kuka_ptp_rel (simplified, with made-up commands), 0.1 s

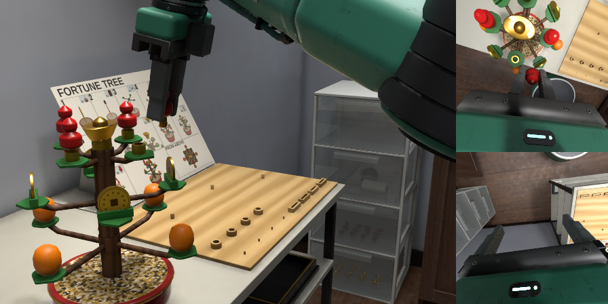R joints 155 74 -127 118 -64 106 -138, 410 -407 343, 0 0 -100, 0 100 0, 110. L joints 116 76 -93 107 -85 99 35, 526 463 306, 21 1 -98, 7 -100 0, 24. Torso joints 577. Base. Camera 184 998 431, 41 -87 -28, -91 -42 -1

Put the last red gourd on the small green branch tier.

L: PTP_REL {A1 -0.24, A2 0.30, A3 0.14, A4 -1.25, A5 -0.27, A6 0.35, A7 -2.16}
L: GRIP(0.4)
